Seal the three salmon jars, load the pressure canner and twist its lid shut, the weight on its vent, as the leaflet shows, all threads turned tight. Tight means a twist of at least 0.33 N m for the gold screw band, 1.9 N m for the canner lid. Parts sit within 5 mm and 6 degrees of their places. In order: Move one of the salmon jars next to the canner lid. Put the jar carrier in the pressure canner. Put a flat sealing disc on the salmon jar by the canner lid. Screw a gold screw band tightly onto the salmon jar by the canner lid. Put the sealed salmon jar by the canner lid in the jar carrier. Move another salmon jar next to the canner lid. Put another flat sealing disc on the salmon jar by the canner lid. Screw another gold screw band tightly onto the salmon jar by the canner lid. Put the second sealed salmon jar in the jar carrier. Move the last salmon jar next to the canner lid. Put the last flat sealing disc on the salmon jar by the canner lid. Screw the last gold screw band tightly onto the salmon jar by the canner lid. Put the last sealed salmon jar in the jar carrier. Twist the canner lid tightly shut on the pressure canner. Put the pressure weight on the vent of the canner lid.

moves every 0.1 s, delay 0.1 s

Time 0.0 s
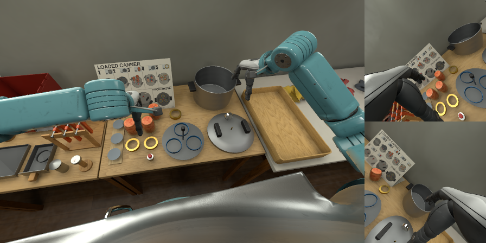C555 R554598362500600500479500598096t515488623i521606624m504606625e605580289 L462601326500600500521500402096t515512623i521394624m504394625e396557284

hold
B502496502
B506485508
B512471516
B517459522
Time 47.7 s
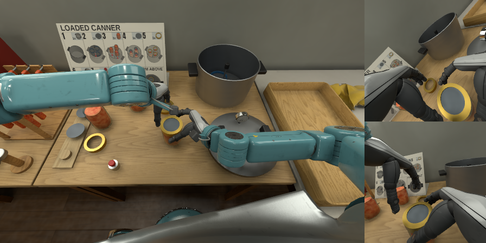C555 R492609323424564512515500599093t515493624i524601626m507600625e598582293 L479597334500600500488500401087t515505625i524402625m506402625e406546289

R495496501499494484500 L461495538500474500500e501496501
R496497501499494484500 L462495538500474500500
R496497501499494483500 L462496538500475500500
R496496501499494483500 L463499537501476501500
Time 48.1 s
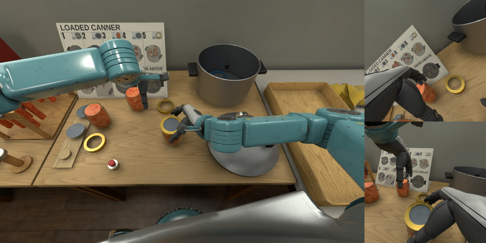C555 R491607323440580504506500600093t515493624i524601626m507600625e591577302 L463595350500600499527499404087t515505625i524402625m506402625e406544289

R495497501500494484500 L469503531501479501500
R496497501500494485500 L478509521501485500500
R497498501501495488500e482489512 L488511512501492500500
R498499500501498493500 L495507505
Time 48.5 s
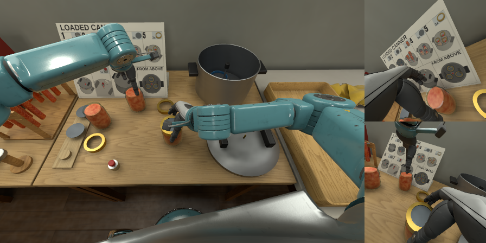C555 R490606323461592499497500600093t515493624i524601626m507600625e582573309 L450596363500600500555500416087t515505625i524402625m506402625e410545291

hold
R500500500
L501500500500500500500
hold
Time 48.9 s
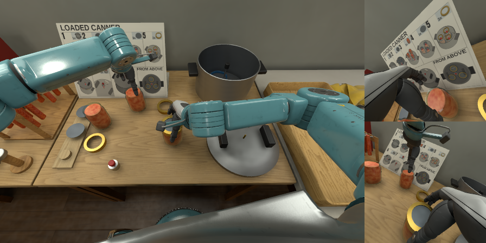C555 R490606323467594499495499600093t515493624i524601626m507600625e579571311 L448598364500600500557500418087t515505625i524402625m506402625e411546291

Rt500502500i500499500m500498500 L500501500
Rt500507500i500493500m500492500 L500506500
Rt500512500i500489500m500487500 L500512500
Rt500511500i500490500m500487501 L500515500
Rt500509500i500491500m500495501 L500516500e501505500
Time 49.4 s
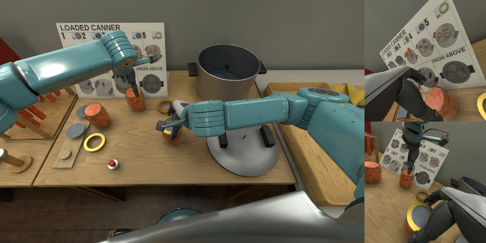C555 R490606323467594499495499600079t515500625i524594626m507593625e579571311 L448601364500600500557500418087t515505625i524402625m506402625e411547291

Rt500498500i500496500m499500500 L500514500
Rt500502500i500501500m500499500 L500509500
Rt500513500i499497500m500494499 L500507500
Rt501523500i499492500m500490499 L500506500
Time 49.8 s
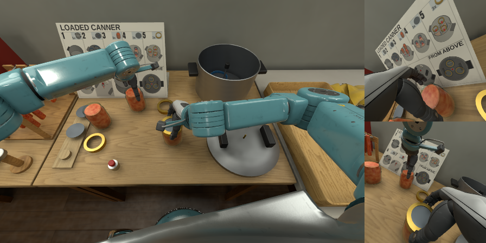C555 R490606323467594499495499600073t515501624i524588626m506589625e579571311 L448606364500600500557500418087t515505625i524402625m506402625e411549291

Rt501527498i499489500m500488498 L500504500
L499502500
Ri499488500m500487498
hold
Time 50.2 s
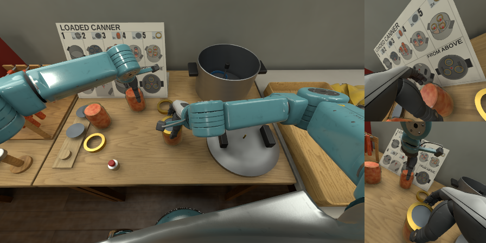C555 R490606323467594499495499600069t515504624i524588626m506588625e579571311 L448608364500600500557500418087t515505625i524402625m506402625e412550291

hold
R502490503500501500500 Lt500497500i500504500m500504500
R505479507500502500500 Lt500491500i500510500m500510500
R510470516500505500500 Lt500489500i500512500m500512500
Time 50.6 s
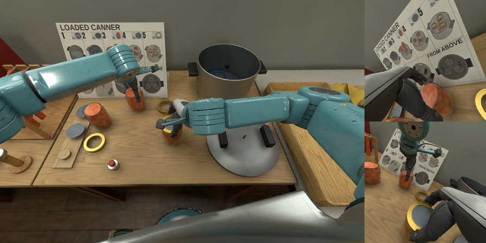C555 R490604324467594499496499600069t515504624i524588626m506588625e579570311 L448608364500600500557500418084t515503625i524405626m506404625e411550291

R516466523500508500500e508479506 Lt500490500i500511500m500512500
R520465529500511500500e510476506 Lt500490500i500504500m500505500
R520467531500511500500 Lt500501500i500504500m500505500
R520468531500511500500 Lt500497500i500502500m500502500
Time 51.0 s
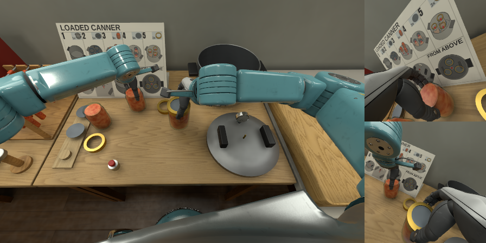C555 R497591334467594503508500600069t515504624i524588626m506588625e582563314 L448608364500600500557500418063t515493625i524415626m506415626e411550291

R521468531500511500500 Lt501488500i500507500m500507499
R521468531500511500500 Lt501477498i499510499m500510498
R521468531501511500500 Lt501476497i499511499m500511497
R521468531501512500500 Lt501475497i499512499m500513497
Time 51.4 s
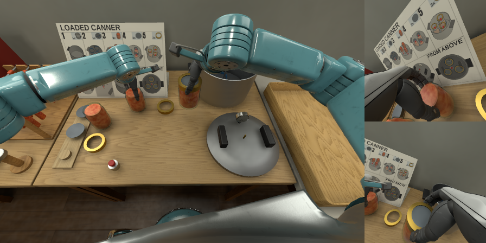C555 R507576350468594509526500597069t515504624i524588626m506588625e586554315 L448608364500600500557500418060t515492625i524417625m506417625e411550291

R521469531500512500500 L501498499t502476497i499513499
R521470532500511500500e501481503 L506491494
R522473533501511500500e501481502 L514484487
R524479535501512500500e502486501 L525483476
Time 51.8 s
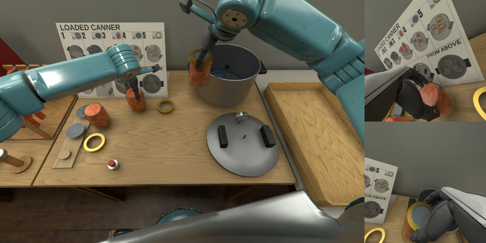C556 R515565362469594513540500592069t515504624i524588626m506588625e586548316 L450606362500600500557500418060t515492625i524417625m506417625e411550290

R526486537500512500500 L535486466
R526492539500511500500 L540492461
R526496540501511500500 L541496460e516502506
R527498540501511499500 L541498460e520503506
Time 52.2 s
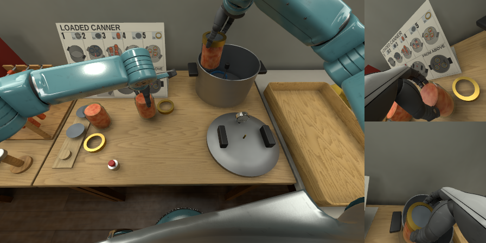C556 R526560378472594518555501583069t515504624i524588626m506588625e586543316 L464602348500600501557500418060t515492625i524417625m506417625e413549291

R527499539501511499500 L540499460e523505506
R526499539501511500500 L540500460e527500507
R525499539501511500500 L538502462e530490509
R523498536501510500500 L530506470e527487507
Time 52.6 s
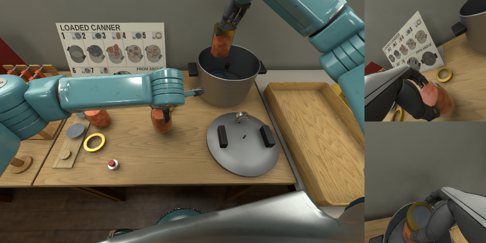C555 R538560395475594522568500573069t515504624i524588626m506588625e583541318 L481602331500600501557500418060t515492625i524417625m506417625e423550294

R519499530501509500500 L520511479e519497503
R514498522501506499500t503525498 L510512490e511504501
R509499514501504499500 L503511497e504506500
R504499507 L500506500e501503500
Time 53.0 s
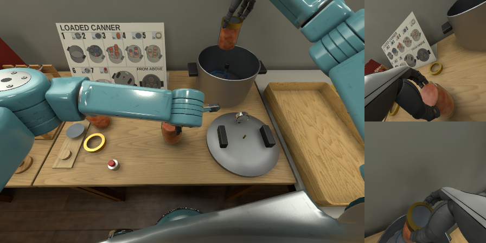C555 R546560407478594525576500565069t515504624i524588626m506588625e576538320 L489607324500600500557500418060t515492625i524417625m506417625e431548296

L500501499
hold
hold
hold
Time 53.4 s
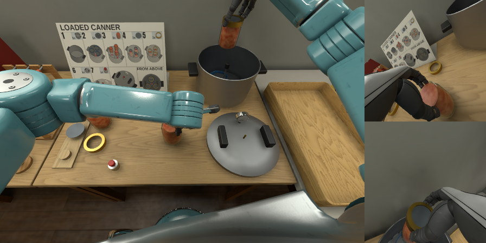C555 R546560408479594526576499564069t516504624i524588626m506588625e575537320 L489608324500600500557500418060t515492625i524417625m506417625e431549296

hold
hold
R501504500 L500501500t501488499i499506499m500506499
R501511500 Lt501500500i500500501m500501500
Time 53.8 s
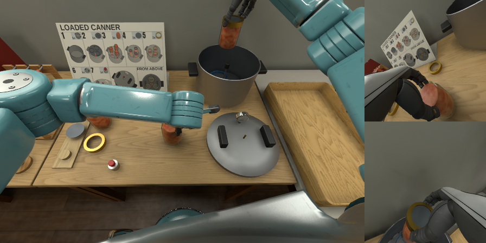C555 R546560408479594526576499564069t516504624i524588626m506588625e575538320 L489608324500600500557500418060t515492625i524417625m506417625e431549296

R501518499 Lt500501500i500499500m500499500
R500522499 L501499500t500501500i500498500m500498500
R500525500 L501491500t500501500i500498500m500498500
R501526500 L498483500500499500500t500502500i500497500m500497500e498483502
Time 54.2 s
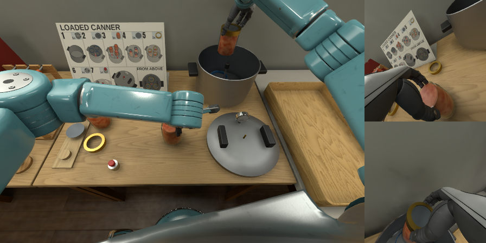C555 R546569408479594526576499565069t516504624i524588626m506588625e576542320 L489607324500600500557500418065t515494624i524415625m506415625e431549296

R501527499t501525498 L482481500500496500500t500508500i500491500m500490500e487473501
R500527499 L465483502500492500500i500490500m500490500e475469498
R499527500 L453488502500490500500e466477494
R499526500 L449492503500488500500e462485490
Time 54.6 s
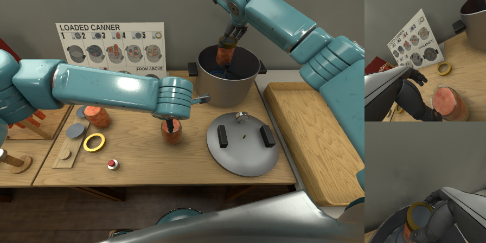C555 R546581408479594526576499564069t515504624i524588626m506588625e577548319 L479600325500600501563500422081t515501624i524406626m506406625e426540296

R500527499 L448495502499488500500e464483488
R500526499 L448494502499488501500e465483486
R500524499 L447496502500488501500e465490484
R500519500 L447497503500487500500
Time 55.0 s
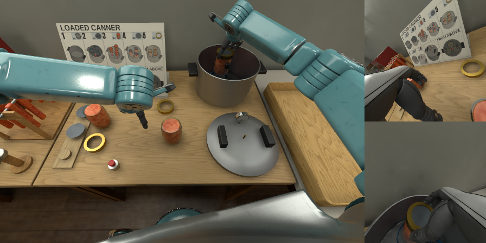C555 R546595408479594526576499565069t515504624i524588626m506588625e577554318 L454598326500600500577500436084t515503624i524404626m506404625e406532289

R500515500 L447498503500487500500
R500510500 L448499503500488501500
R500507499 L448501503500488501500e472499479
R500506499 L448503502500487500500e475499479
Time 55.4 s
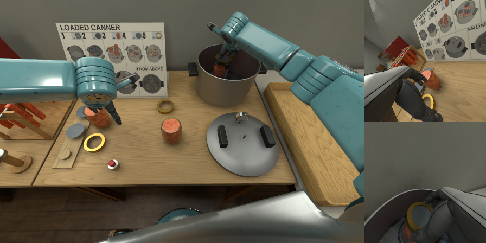C555 R546600408479594526576499564069t515504624i524588626m506588625e576557317 L434597327500600500586500449084t515503624i524404626m506404625e395532283

R500505500 L448508502500487500500e476502479
R500504500 L449513502500488501500e480506481
R500502500 L451517503500488501500e483509483
L452519503500488500500e486510485
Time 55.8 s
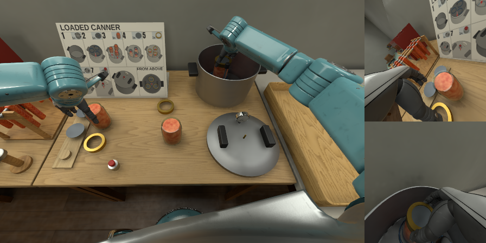C555 R546602408479594526576499564069t515504624i524588626m506588625e576558317 L412601328500600500594500466084t515503624i524404626m506404625e385533274

L457522502500489500500e490510489
L464522502500491500500e492514490
L477521501501495501500
L488518500501497501500
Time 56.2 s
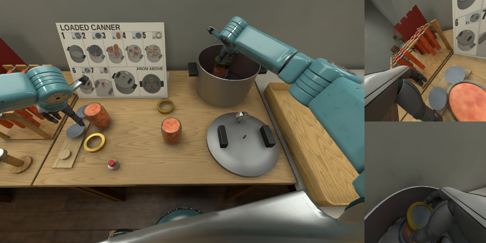C555 R546602408479594526576499564069t515504624i524588626m506588625e576558317 L395611329501600500598499481084t515503624i524404626m506404625e380538268

L496510500
L500503501500500500500
hold
hold
hold
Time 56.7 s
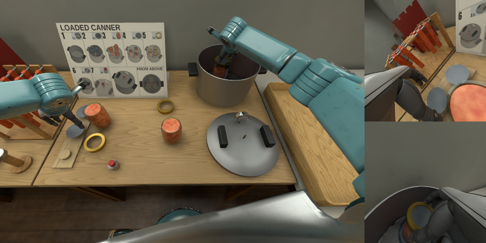C555 R546602408479594526576499564069t515504624i524588626m506588625e576558317 L394614329500600500598500482084t515503624i524404626m506404625e380541268

R500499500
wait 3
R500500500t500515500i500493500m500492499 L500509499
Rt500503500i500499500m500499500 L500518499
Rt500499500i500501500m500501500 L499520499
Rt500499500i500502500m500502500 L500516500
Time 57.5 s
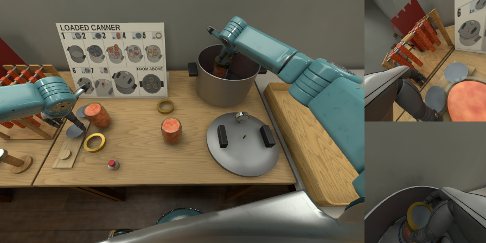C555 R546602409479594526576499564070t515504624i524589626m506588625e576558317 L394618329500600500598500482084t515503624i524404626m506404625e381543269

Rt500499500i500502500m500502500 L500512500
Rt500498500i500503500m500502500 L500509500
Rt500494500i500506500m500507500
Rt500495500m500506500 L500501500
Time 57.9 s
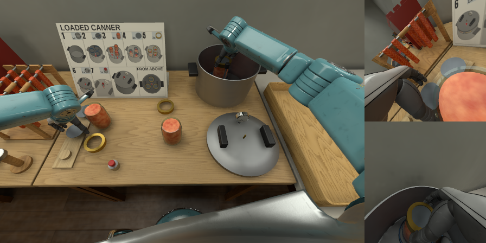C555 R546602409479594526576499564075t515501624i524591626m506591625e576558317 L394624329500600500598500482084t515503624i524404626m506404625e381546269

hold
hold
hold
Lt500495500i500504500m500506500
Lt500489500i500510500m500511500
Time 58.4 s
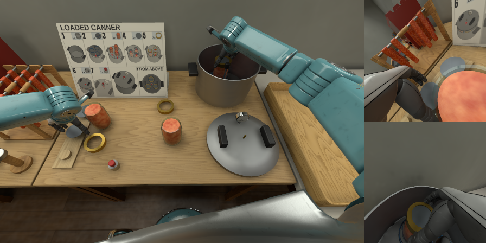C555 R546602409479594526576499564085t515496624i524596626m506597625e576558317 L394624329500600500598500482084t515503624i524404626m506404625e381546269

Lt500488500i500510500m500511500
Lt500496500i500509500m500505500
Lt500496500i500503500m500503500
Lt500499500i500499500m500501500
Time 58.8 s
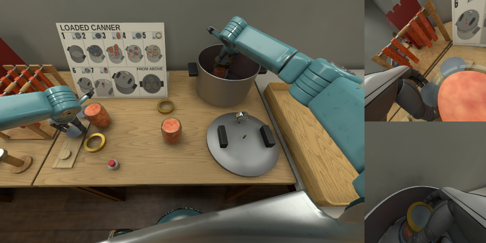C555 R546602409479594526576499564085t515496624i524596626m506597625e576558317 L394624329500600500598500482064t515493624i524415626m506414625e381546269

Lt500496500m500502500
Li500500499
Li500501500
hold
Lt500496500i500501500m500503500
hold
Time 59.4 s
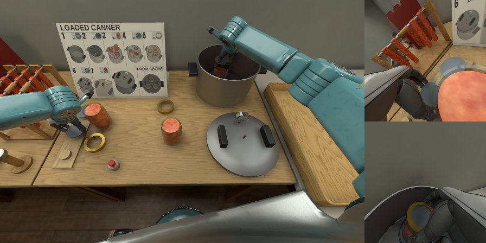C555 R546602409479594526576499564085t515496624i524596626m506597625e576558317 L394624329500600500598500482063t515492624i524414626m506415625e381546269

hold
R500491500 L501496500
R500482498 L501490500
R497475491503498502500 L502483500500501500500
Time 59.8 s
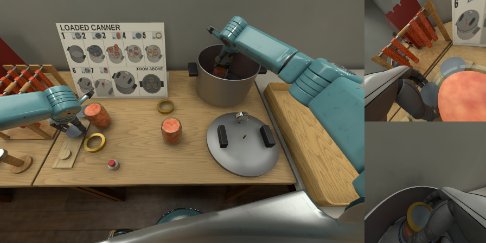C555 R546601408479594526576499564085t515496624i524596626m506597625e576557317 L394623329500600500598500482063t515492624i524414625m506415626e381546269

R493474483505496505500 L504478500500502500500e497487498
R490480476507493507500 L508472499500504500500e497484498
R488487470509491509500 L511467499500505500500e497483497
R486490467509491510500 L517464499500506500500e499483499
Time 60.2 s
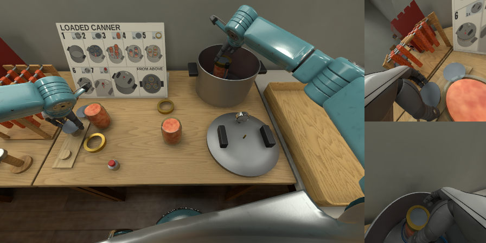C555 R543591402472591531573499569085t515496624i524596626m506597625e586557314 L396614329500600500598500479063t515492624i524414625m506415626e380541268

R486491466508491510500 L522465499500508500500
R486492467508490511500 L530471499499509500500
R486492467508490511500 L536478498499509500500
R486492467508491511500 L541486498500509500500
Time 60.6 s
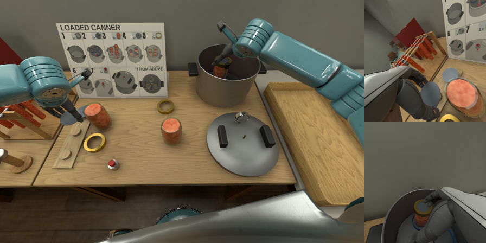C555 R537586388455581537563499578085t515496624i524596626m506597625e600560306 L405600328500600500595500468063t515492624i524414625m506415626e381534269

R486492468507491512500e523499480 L542492498500509500500e516494517
R486494468506490512500 L543496498500508500500e518495519
R486496468506490512500 L543498497500508500500e521498520
R486498467506491512500 L544500498500508499500e523500520
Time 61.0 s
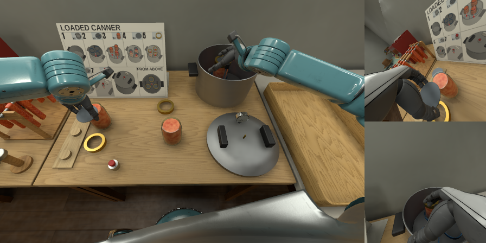C555 R530582375437568538552500586085t515496624i524596626m506597625e609560297 L423596327500600500590501456063t515492624i524414625m506415626e387532276

R485500467506491512500 L544500498499508499500
R484506465505491512500 L543500497499508500500e528498520
R483511463504492511500 L543500498500508500500e530490519
R483518463503494508500 L543500498500508500500e532490518
